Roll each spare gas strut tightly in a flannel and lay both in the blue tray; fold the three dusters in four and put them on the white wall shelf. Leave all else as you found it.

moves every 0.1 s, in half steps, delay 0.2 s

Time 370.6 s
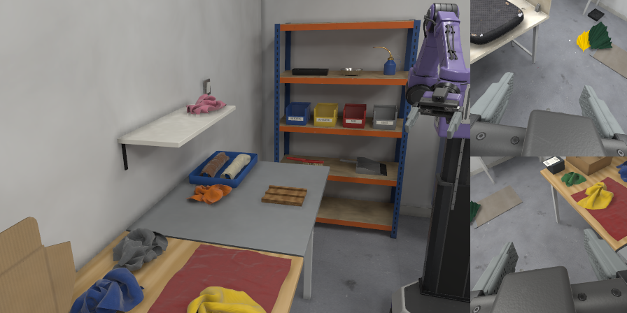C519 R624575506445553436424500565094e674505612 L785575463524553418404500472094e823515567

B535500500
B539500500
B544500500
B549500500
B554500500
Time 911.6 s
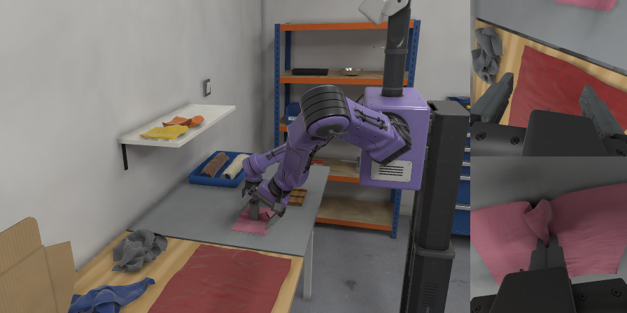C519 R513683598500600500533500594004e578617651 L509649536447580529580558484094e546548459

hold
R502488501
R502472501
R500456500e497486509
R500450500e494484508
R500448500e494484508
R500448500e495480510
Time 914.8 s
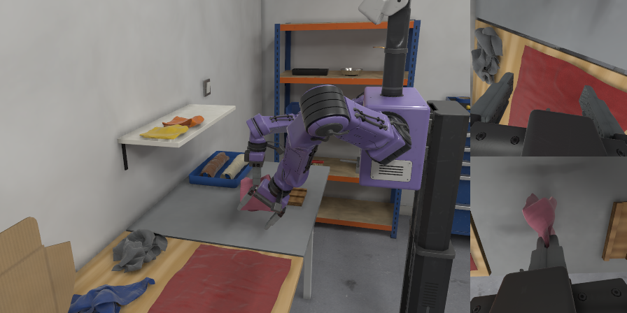C519 R515646598496600501516500599004e574601658 L509649536447580529580558484094e546548459

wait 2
R502478508504490501500
R505456515507480504500
R506438521510474505500e498466515
R509436522512472505500e498466513
R508436520512472505500e497464511
R506434521514470504500e497460511
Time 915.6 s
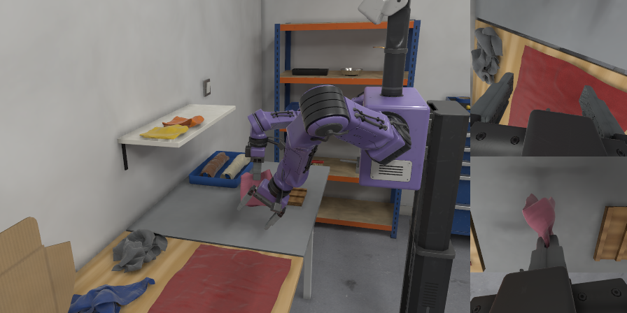C519 R516641599494600504508497600004e574598660 L509649536447580529580558484094e546548459

R506434521514470504500e500460513
R506434521514472504500e502460514
R505434524512472505500e502458512
R502432527512472505500e504458513
R498428534513470502500e507456517
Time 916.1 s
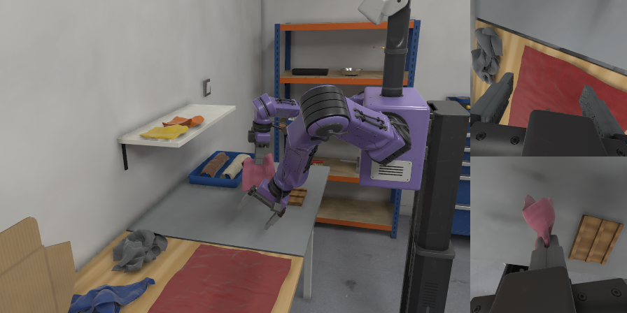C519 R517627604489599511487488598004e573590663 L509649536447580529580558484094e546548459

R496424541515468502500e506452513
R491422547515468502500e513442517
R488420552515468502500e513436515
R487418554515468502500e518434518
R487418554516468499500e519436515
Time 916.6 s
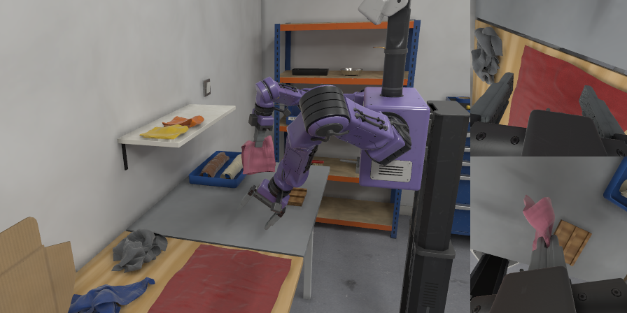C519 R517612611484597518466478591004e575580666 L509649536447580529580558484094e546548459

R485416555517468501500e521436513
R485418555515468502500e522442512
R483420555515468502500e524446511
R480422558515470502500e522456510
R473426563517470509500e523472514
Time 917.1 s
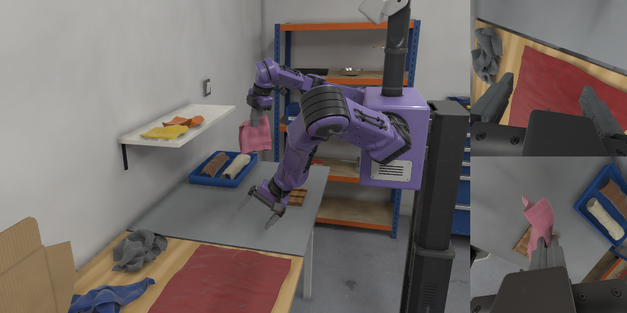C519 R514594623478595524447468578004e579567670 L509649536447580529580558484094e546548459

R465432565518470518500e522490518
R460438567518470524500e519512521
R456442570518470526500e515532523
R454444570518472526500
R453444573518472526500
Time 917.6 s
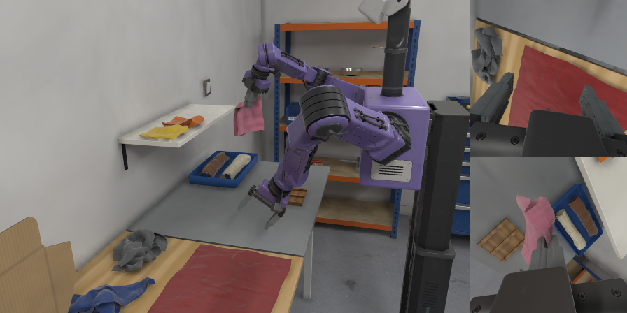C519 R508579635465589528434455560004e584562673 L509649536447580529580558484094e546548459

R453444571519472528500
R454444570519470528500
R454448568519470528500
R451452565519472528500
R444462565516478524500e517510514
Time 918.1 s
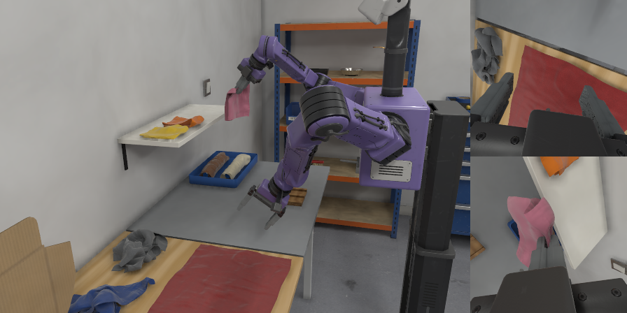C519 R498567650443577529434436540004e586570677 L509649536447580529580558484094e546548459

R441470560513484523500e516498512
R436480557511490522500e511496507
R433486556509492522500e503504503
R433490556508492520500e495512497
R433494554508492520500e490514495
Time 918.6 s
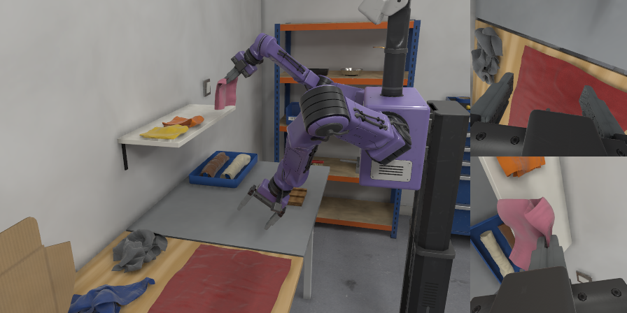C519 R486560664427563527441422523004e589572679 L509649536447580529580558484094e546548459

R432496550506492521500e487518491
R430498546506492521500
R432502539506494519500
R433506533505498517500
R433512527505500515500
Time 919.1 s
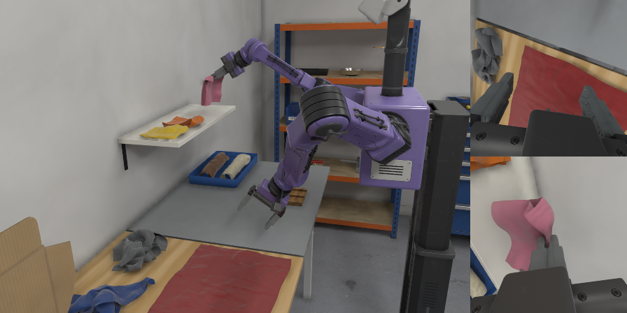C519 R472558675418551526452414516004e587574678 L509649536447580529580558484094e546548459

R433514520504500513500
R432516518503500511500e467508466
R432516516503500511500
R432518516503500511500
R436516515503500511500
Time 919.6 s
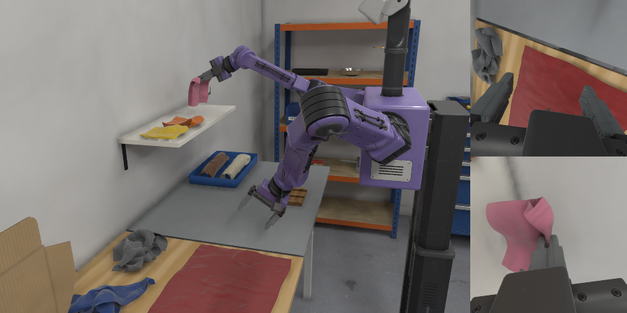C519 R458560682413541526461409512004e581575673 L509649536447580529580558484094e546548459

R455510510
hold
hold
R499498498501500502500
hold
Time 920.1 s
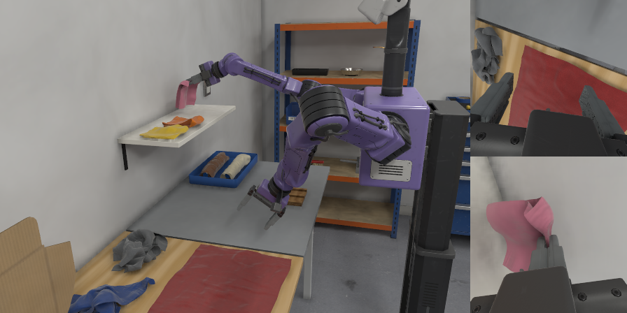C519 R446563685410535527467406510004e574574665 L509649536447580529580558484094e546548459

R500500500
hold
hold
hold
hold
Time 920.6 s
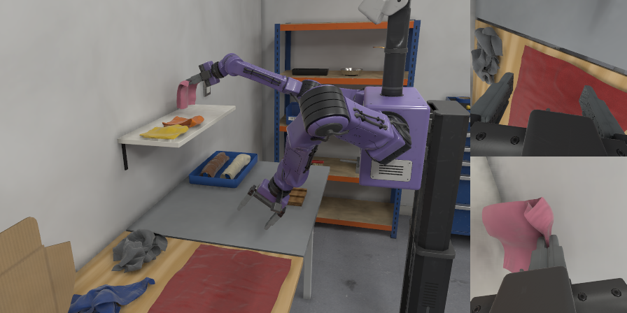C519 R446563685410534527467406510004e574574665 L509649536447580529580558484094e546548459

hold
hold
hold
hold
hold
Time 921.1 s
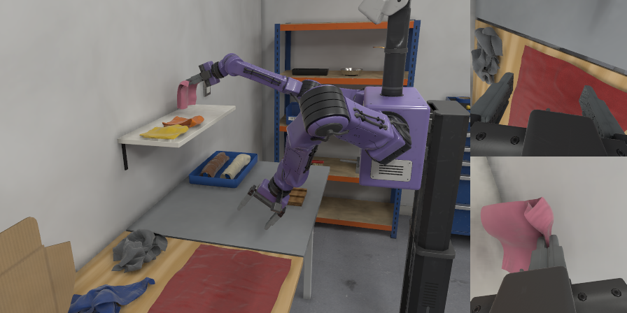C519 R446563685410534527467406510004e574574665 L509649536447580529580558484094e546548459

hold
hold
hold
hold
hold
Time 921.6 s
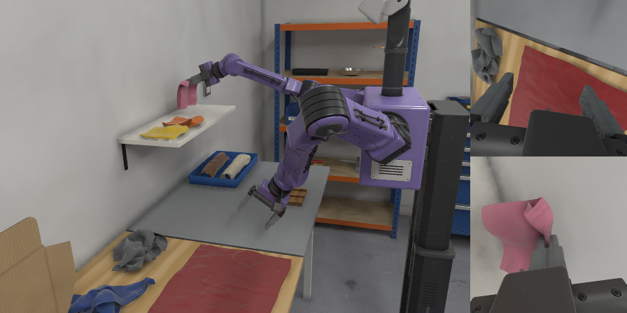C519 R446563685410534527467406510004e574574665 L509649536447580529580558484094e546548459

hold
hold
hold
hold
hold
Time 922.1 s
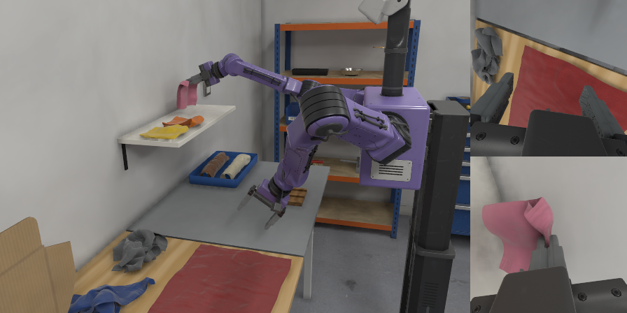C519 R446563685410534527467406510004e574574665 L509649536447580529580558484094e546548459

hold
hold
R502508499
R504518499
R506526498
R508528498
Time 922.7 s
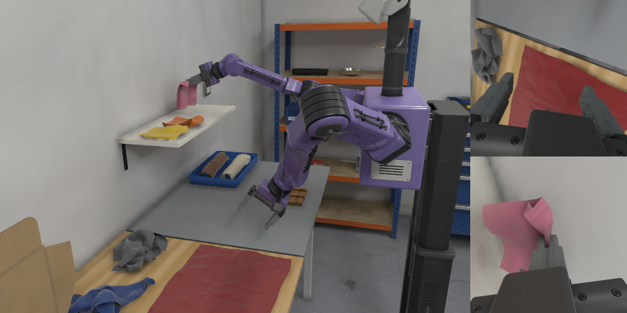C519 R447564685410534527467406510004e574574665 L509649536447580529580558484094e546548459

R513528496e514526519
R521528494
R527530492
R531528491
R534532490501500502500
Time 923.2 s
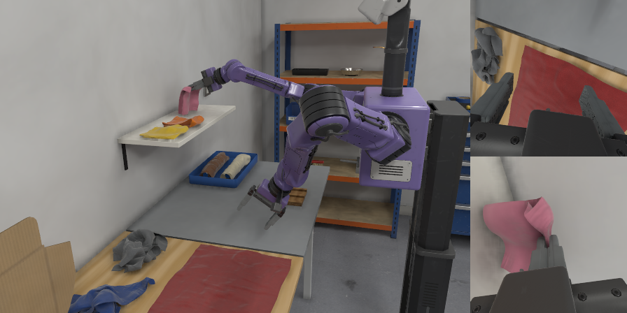C519 R449570684410534527467406510004e577578669 L509649536447580529580558484094e546548459

R536532489
R538536488501500502500
R536534489501500502500e537532526
R525524492e524524516
Re512516507
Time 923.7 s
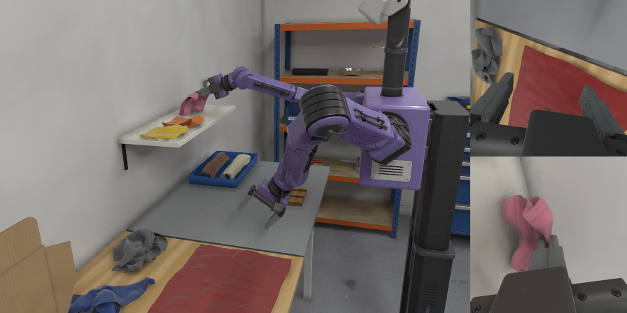C519 R457576681410533527468406510004e585584676 L509649536447580529580558484094e546548459

hold
hold
R499500498
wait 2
R513512494501498502500
R526522490501498504500
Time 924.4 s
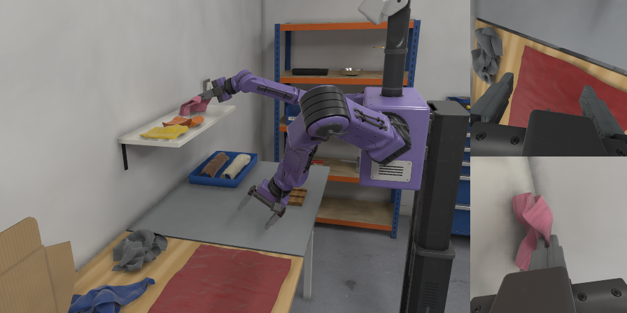C519 R459579681410533527469406510004e587587678 L509649536447580529580558484094e546548459

R534532488501498504500
R536534487501498504500
R531532486501496502500
R527532486
R523530487500496500500
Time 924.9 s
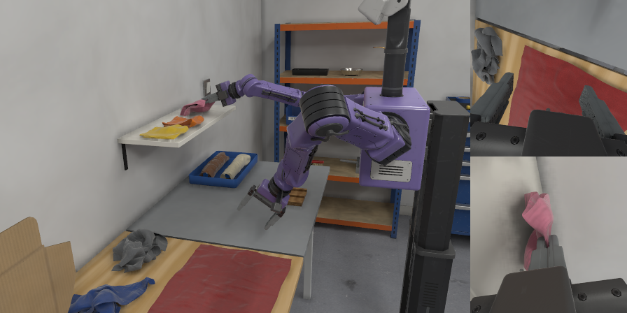C519 R464583679409531527470405509004e593589681 L509649536447580529580558484094e546548459

R521530487500496500500
R519528488500494500500
R518526490
R512518492
R507510496
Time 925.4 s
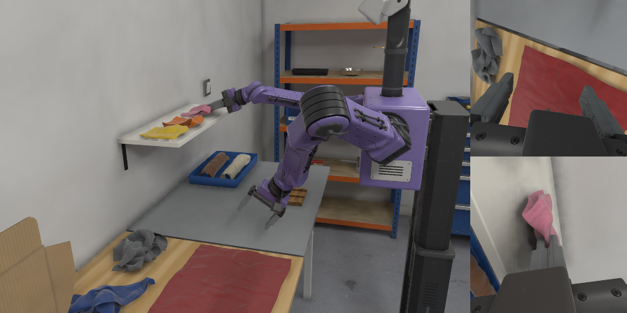C519 R469590676408531524470405508004e598592684 L509649536447580529580558484094e546548459

hold
hold
hold
R500500500500500500510
R500500500500500500504
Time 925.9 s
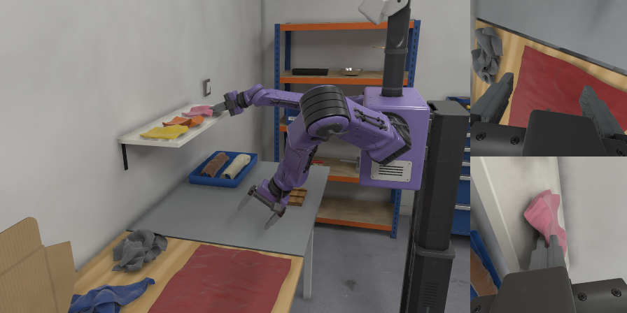C519 R470592675408531523470405508004e600592685 L509649536447580529580558484094e546548459

hold
hold
R500500500500500500507
hold
hold
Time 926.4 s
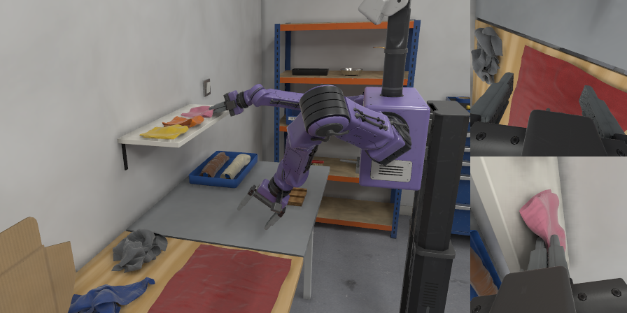C519 R470592675408531523470405508006e600592684 L509649536447580529580558484094e546548459

hold
R500500500500500500507
hold
R502502499
R510502497
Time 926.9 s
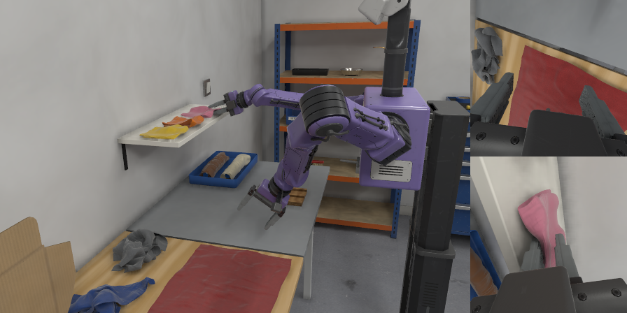C519 R470592675408531523470405508020e600592684 L509649536447580529580558484094e546548459

R518502497
R525502494
R531502493e521506508
R531500493
R529502493
R529502493
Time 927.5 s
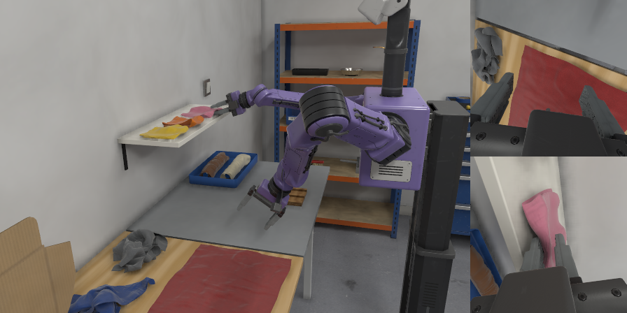C519 R473592674408531523470405507020e603592686 L509649536447580529580558484094e546548459

R531500493
R541496490
R553492488
R560490486
R558488484
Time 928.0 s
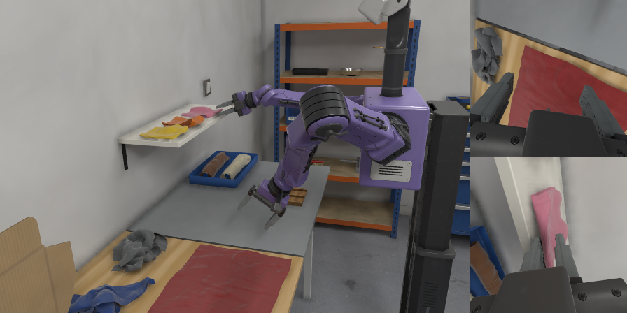C519 R480592673408531523470405508020e608592688 L509649536447580529580558484094e546548459

R541492490
hold
R506498498
hold
hold
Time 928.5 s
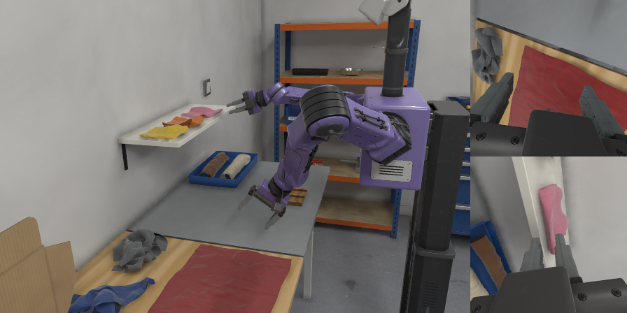C519 R490590670408531523470405508020e616590690 L509649536447580529579558484094e546548459

hold
R494480506498500492492
R485462513495502483487e467488493
R478446517492502475500e446482487
R474444516493502471500
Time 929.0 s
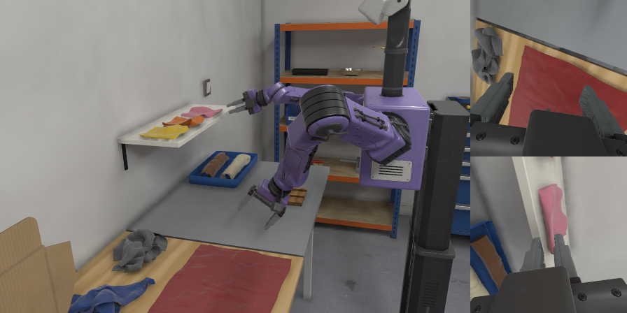C519 R490590671408532523469405508012e616589690 L509649536447580529580558484094e546548459

R456460520494502473500
R437476525494504475500
R421492530492504475500
R414498532493504477500e403476448
R412500533493504477500e402472438
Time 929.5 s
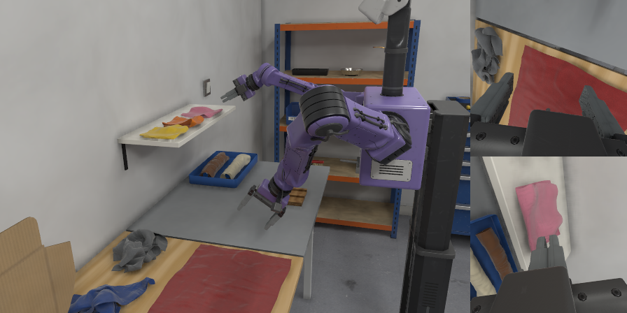C519 R482580675416550522452413513005e602585686 L509649536447580529579559484094e545548460

R414502532494504479500e401470430
R423510528495504483500
R432524523498502488500
R437534521499502490500
R444536521
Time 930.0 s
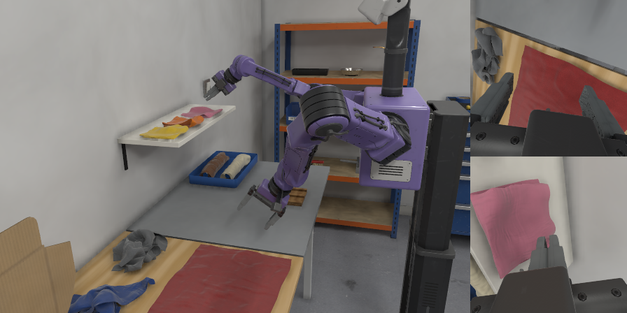C519 R464580682426564521439423519005e582579673 L509649536447580529579558484094e546548460

R462536518499502496500
R479532513
R493530511
R498528509
R500530508
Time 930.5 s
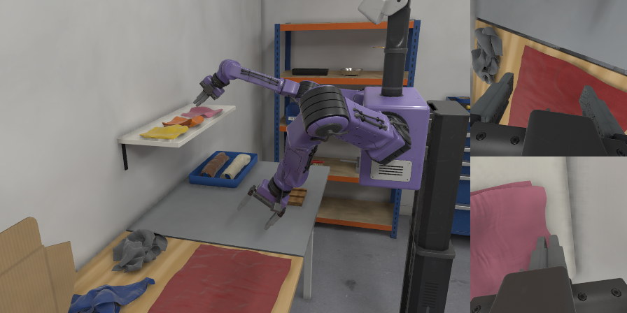C519 R454587685430568521435427520005e572574662 L509649536447580529580558484094e546548460

R500528508
R501520510
R502510514
R505504515
R505502517
